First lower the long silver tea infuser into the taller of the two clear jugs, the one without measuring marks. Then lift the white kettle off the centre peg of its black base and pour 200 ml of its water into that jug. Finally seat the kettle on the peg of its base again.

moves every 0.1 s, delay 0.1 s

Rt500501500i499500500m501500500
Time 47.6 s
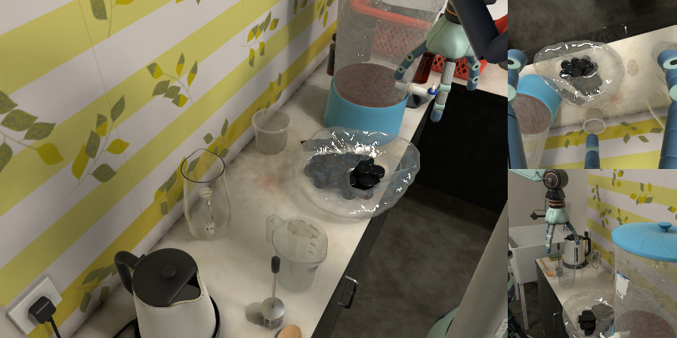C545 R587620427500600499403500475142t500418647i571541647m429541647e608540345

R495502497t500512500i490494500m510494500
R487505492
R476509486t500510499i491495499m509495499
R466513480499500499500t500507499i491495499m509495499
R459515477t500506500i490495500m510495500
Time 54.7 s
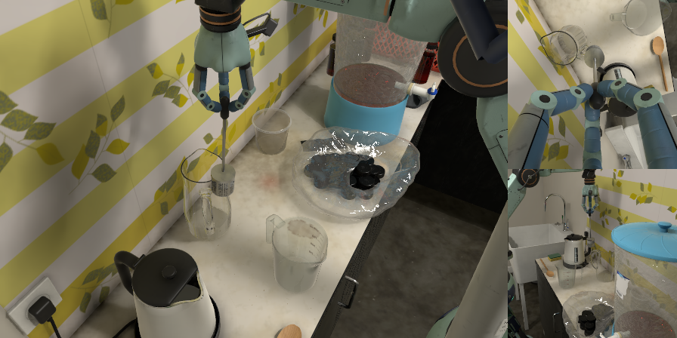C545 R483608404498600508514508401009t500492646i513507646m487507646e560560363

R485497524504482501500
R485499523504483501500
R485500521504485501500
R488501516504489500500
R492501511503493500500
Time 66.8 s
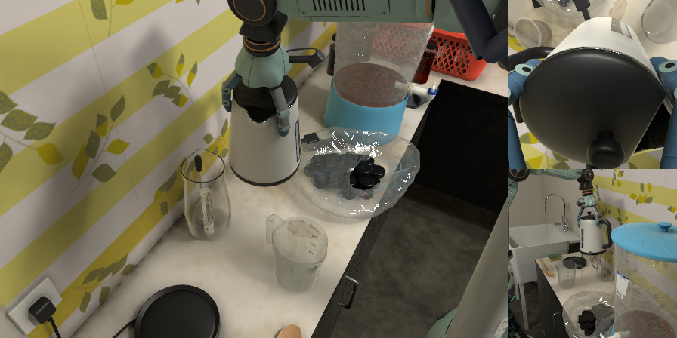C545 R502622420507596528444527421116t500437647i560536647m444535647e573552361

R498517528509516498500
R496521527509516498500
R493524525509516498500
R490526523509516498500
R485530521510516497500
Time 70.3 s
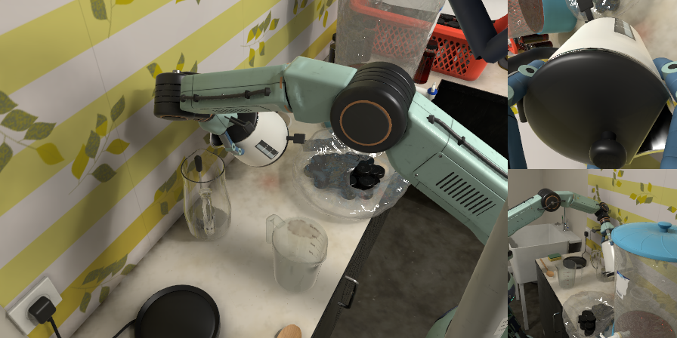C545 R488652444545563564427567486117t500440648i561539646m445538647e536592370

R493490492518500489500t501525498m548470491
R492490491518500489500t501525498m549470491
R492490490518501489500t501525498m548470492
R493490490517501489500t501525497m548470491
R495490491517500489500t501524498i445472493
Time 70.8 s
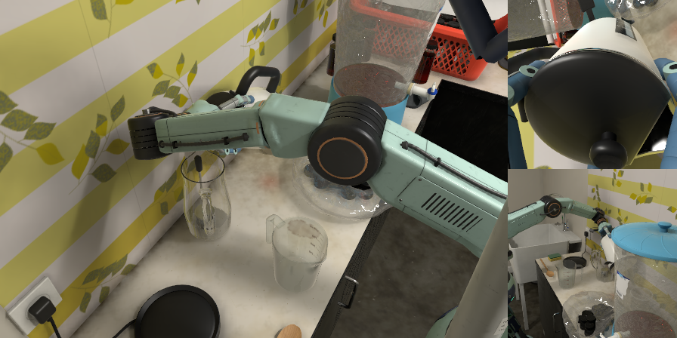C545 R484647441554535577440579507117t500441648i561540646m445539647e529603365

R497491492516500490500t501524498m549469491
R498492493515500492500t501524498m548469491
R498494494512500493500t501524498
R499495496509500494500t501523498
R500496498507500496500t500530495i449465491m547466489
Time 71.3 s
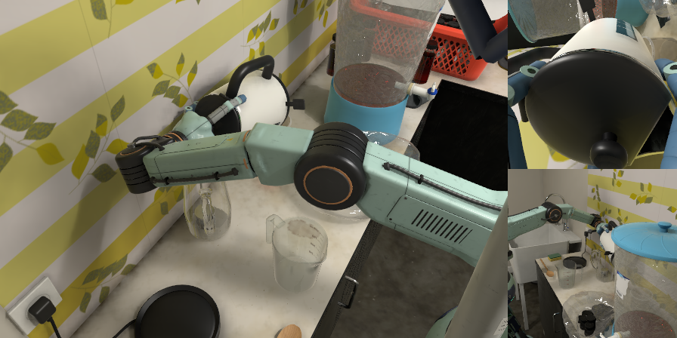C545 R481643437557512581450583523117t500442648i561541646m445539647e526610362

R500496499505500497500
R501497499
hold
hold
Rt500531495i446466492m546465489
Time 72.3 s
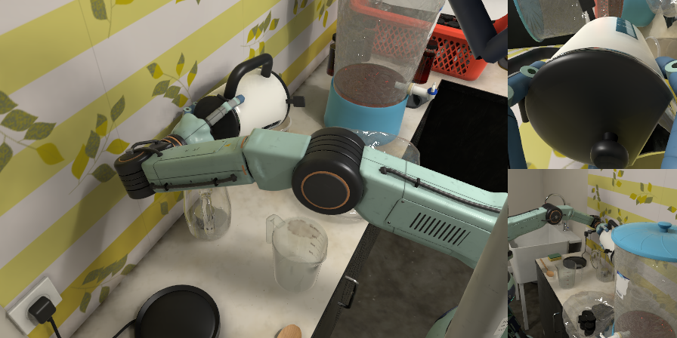C545 R481643437557510581451583525117t500442648i563539645m446540647e525611362

hold
hold
hold
hold
hold
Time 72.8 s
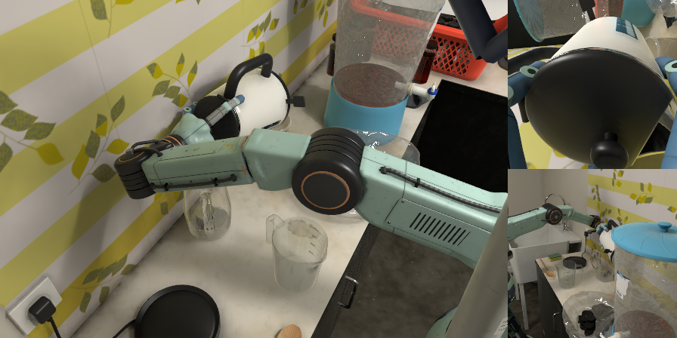C545 R481643437557510581451583525117t500442648i563539645m446540647e525611362

hold
hold
hold
hold
hold
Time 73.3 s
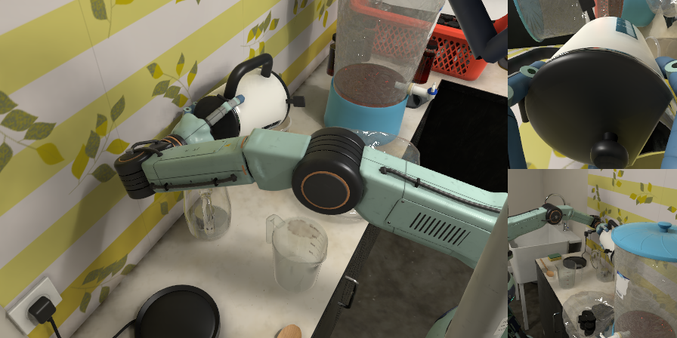C545 R481643437557510581451583525117t500442648i563539645m446540647e525611362

hold
hold
hold
hold
hold
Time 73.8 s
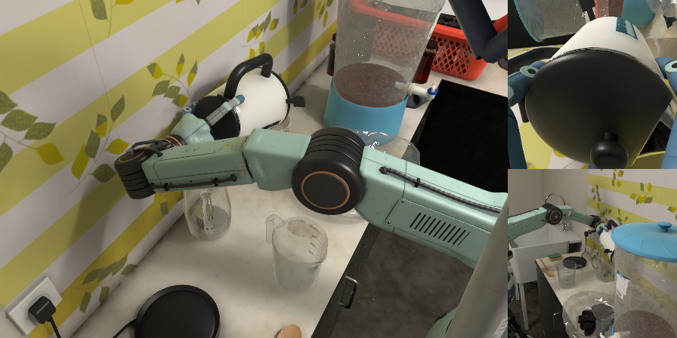C545 R481643437557510581451583525117t500442648i563539645m446540647e525611362

hold
hold
hold
hold
hold
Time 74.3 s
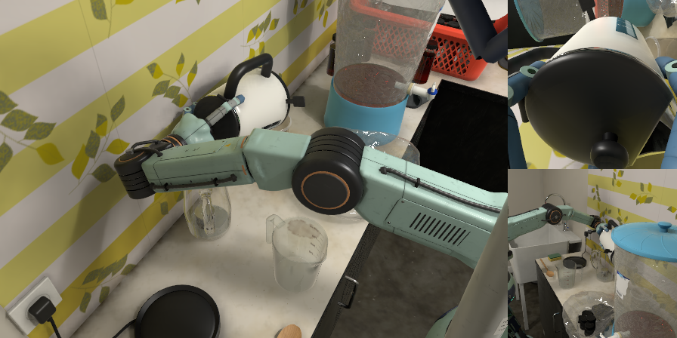C545 R481643437557510581451583525117t500442648i563539645m446540647e525611362

hold
hold
hold
hold
hold
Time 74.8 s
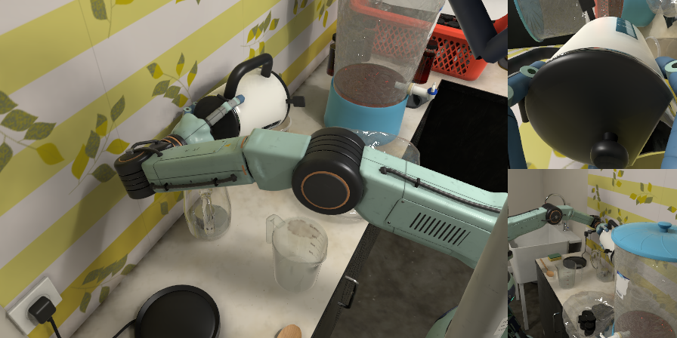C545 R481643437557510581451583525117t500442648i563539645m446540647e525611362

hold
hold
hold
hold
R500496498505500497500
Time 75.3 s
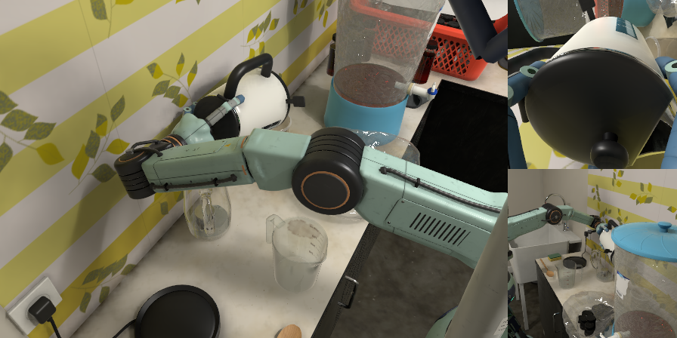C545 R481643437557510581451583525117t500442648i563539645m446540647e525611362

R500496497507500496500
R500496497508500495500
R500496497507500495500
hold
hold
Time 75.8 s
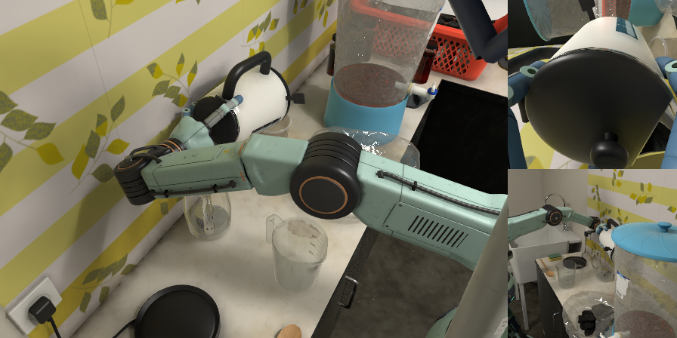C545 R481642436557503582454584529117t500442648i563539645m446540647e525613361

R501497499
R501497499504500498500
hold
hold
hold
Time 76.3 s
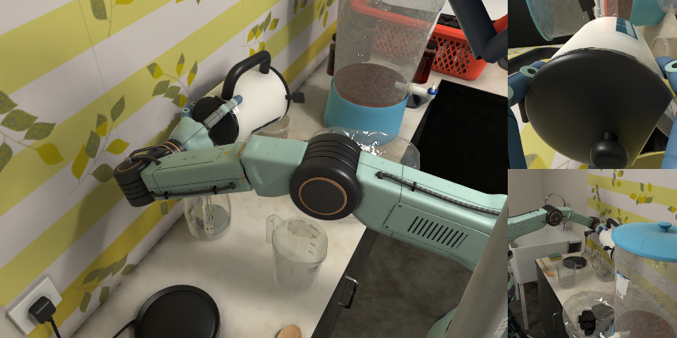C545 R481642436557503582454583530117t500442648i563539645m446540647e524613361

hold
hold
hold
hold
hold
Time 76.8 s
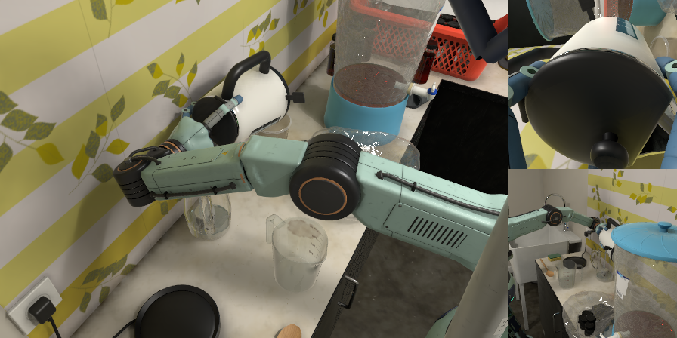C545 R481642436557503582454583530117t500442648i563539645m446540647e525613361

hold
hold
hold
hold
hold
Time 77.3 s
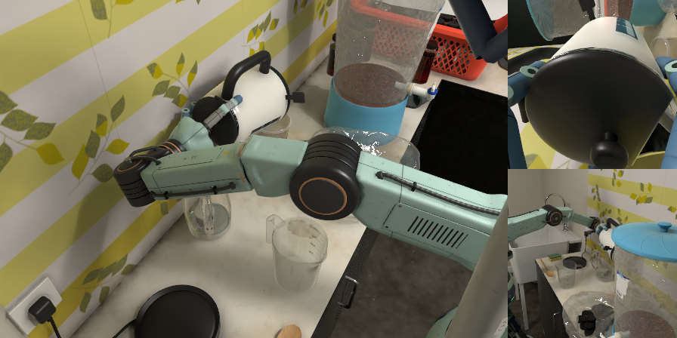C545 R481642436557503582454583530117t500442648i563539645m446539647e525613361

hold
hold
hold
hold
hold
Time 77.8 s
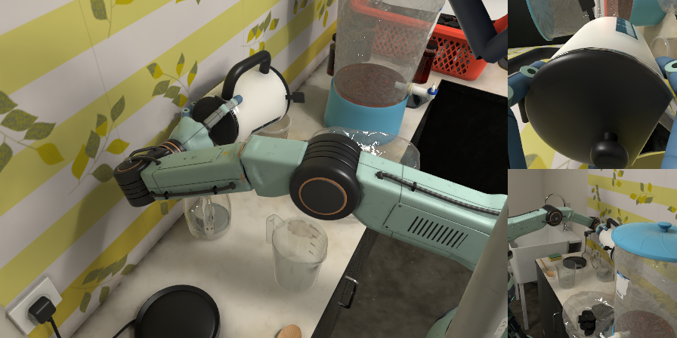C545 R481642436557503582454583530117t500442648i563539645m446539647e525613361

hold
hold
hold
hold
hold
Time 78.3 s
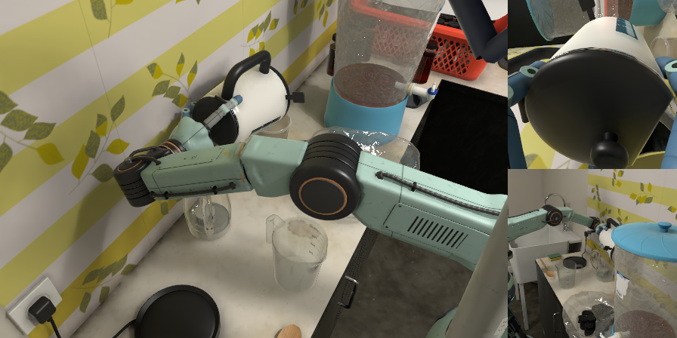C545 R481642436557503582454583530117t500442648i563539645m446539647e525613361

hold
hold
hold
hold
hold
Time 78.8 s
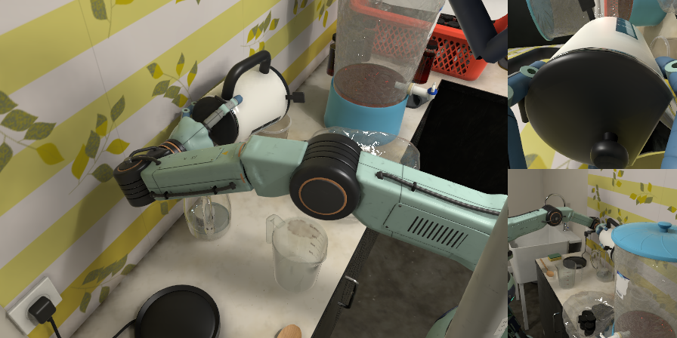C545 R481642436557503582454583530117t500442648i563539645m446539647e525613361

hold
hold
hold
R501498500
R502499501500500499500
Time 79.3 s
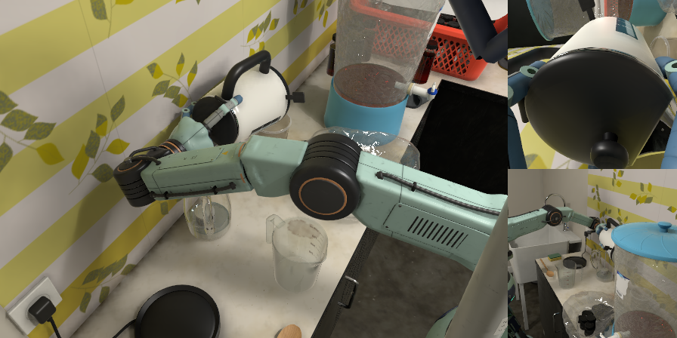C545 R481642436557502582454583530117t500442648i563539645m446539647e524613361

R503500503497500501500
R504501505494500504500
R505503507491500506500
R506503508489500507500
R507505509487500507500
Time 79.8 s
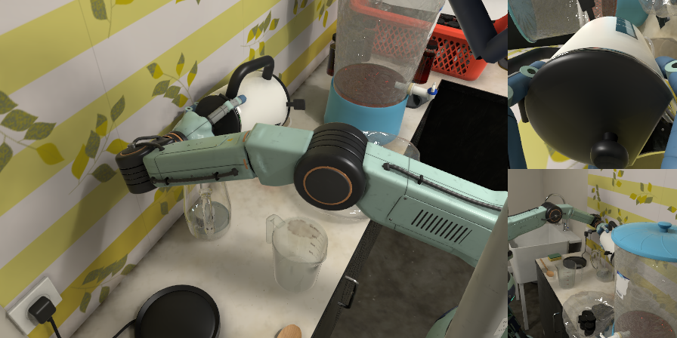C545 R482645439556521580446582517117t500442648i563539645m446539647e527606364

R508505508487499508500
R509505508487499508500
R509504507487500508500
R508505507487500508500
R507505506487499508500
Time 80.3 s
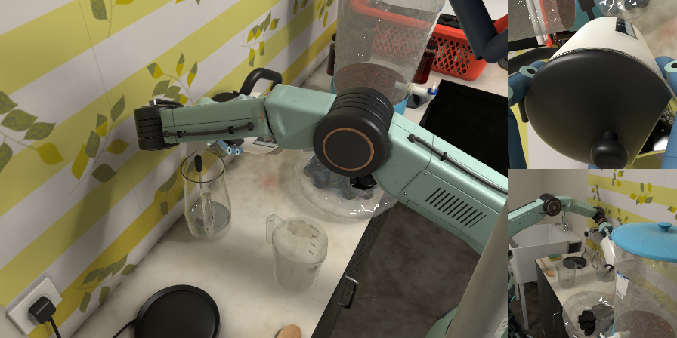C545 R487650443549553569431572494117t500442648i563539645m446539647e535593369

R508504505487499508500
R509502503487499508500
R510497501487499508500
R515484496486498507500
R520470491486496506500
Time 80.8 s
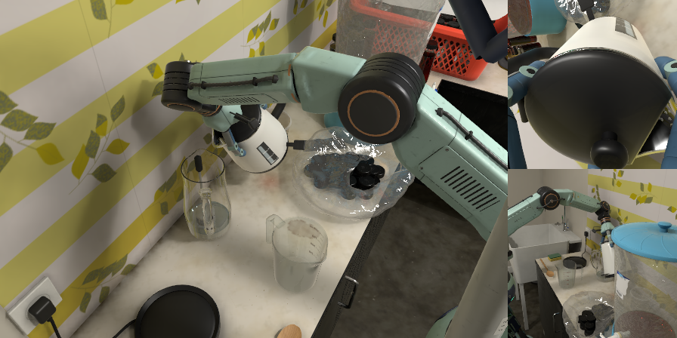C545 R491653445536578551420554474116t500441648i562539645m446539647e545581374

R522461485489492504500
R520459481491488502500
R516460477493485501500
R513463476494484501500
R510466474493484501500t500534495i449468492m547468489
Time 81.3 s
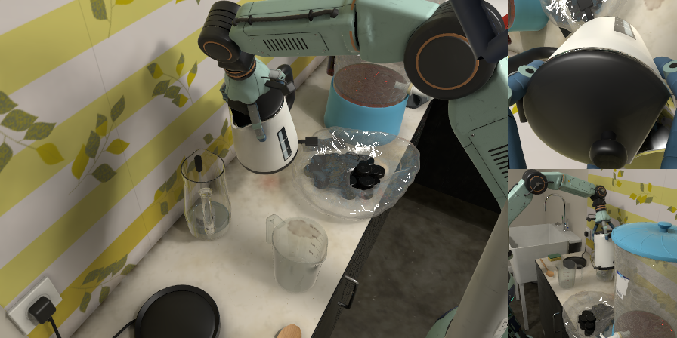C545 R501635436521590539425540448116t500440647i562538645m445537647e564560367

R507468472493484501500
R503473470494484500500
R501476469494484500500
R498480468494484500500
R495483467494484500500
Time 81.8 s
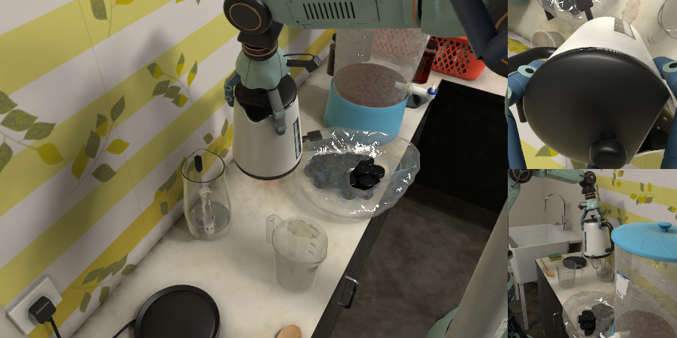C545 R503622420507595530444529422116t500440647i562538645m445537647e575551359

R493488465494484499500
R490491464494483499500t500533496i449467492m548469489
R487495465494483499500
R486499465495484499500
R483503464496484499500
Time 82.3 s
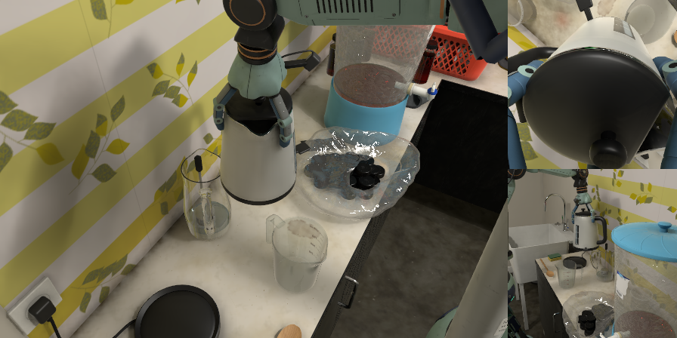C545 R497619401501598519473519406116t500440647i562538645m445537647e576549355

R481506463496483499500
R479511462497482499500
R478516462498482499500
R476520464499482500500
R475523466500483501500
